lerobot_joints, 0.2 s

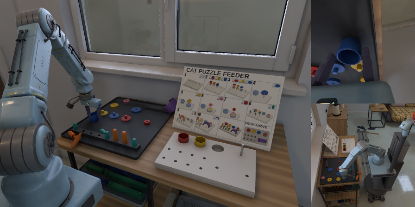R joints -37 45 -13 104 7 38 4, 517 239 42, 0 0 -100, 1 100 0, 60. Torso joints 494. Base. Camera -156 -474 532, 81 39 -44, 42 -91 -3
{"j1.pos": -36.6, "j2.pos": 45.0, "j3.pos": -12.9, "j4.pos": 103.7, "j5.pos": 6.5, "j6.pos": 38.4, "j7.pos": 4.2, "grip.pos": 83, "t1.pos": 493.6, "forward.pos": 0.0, "left.pos": 0.0, "turn_left.pos": 0.0}

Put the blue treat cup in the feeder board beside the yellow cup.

{"j1.pos": -36.2, "j2.pos": 44.9, "j3.pos": -12.6, "j4.pos": 104.3, "j5.pos": 6.8, "j6.pos": 37.5, "j7.pos": 4.0, "grip.pos": 83, "t1.pos": 493.7, "forward.pos": 0.0, "left.pos": -0.1, "turn_left.pos": 0.0}
